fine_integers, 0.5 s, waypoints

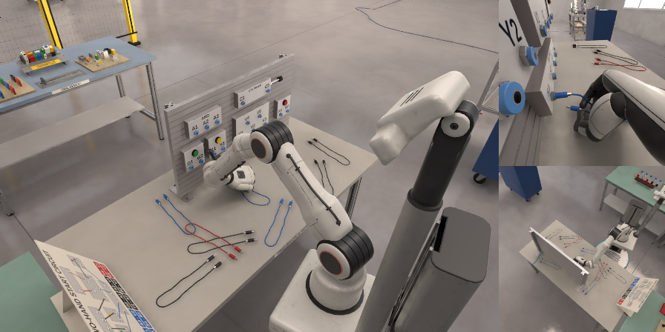R 648 -373 16, 41 -35 -84, -65 -76 0, 0, tips 24 52 155, 26 77 157, 9 62 97, -14 57 86, -30 57 78. Base. Camera -31 654 1093, 40 -67 -63, -85 -52 1
64814,-37253,1623,26656,-9740,7849,0,2401,5161,15465,2624,7723,15686,905,6192,9700,-1368,5718,8625,-3023,5675,7802,0,0,0

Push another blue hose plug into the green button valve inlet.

64832,-37239,2590,26658,-9754,7826,25,2552,5750,15210,2727,7223,15483,905,6311,9027,-1462,5866,8106,-3033,5863,7291,9,-4,0
